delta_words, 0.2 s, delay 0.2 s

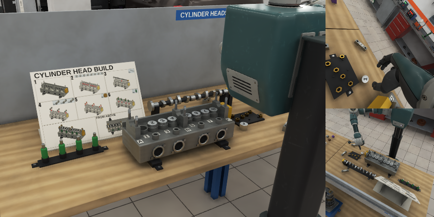R 370 487 1205, -1 100 0, 87 1 -49, 46, tips 15 16 124, 24 78 125, 6 77 125, -10 41 66, -21 40 59. Base. Camera 640, 1 42 91, 100 -3 0

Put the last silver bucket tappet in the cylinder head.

R right 2 down 56 away 2 tipaway 0t500500500m500500500l500500500 B500500500
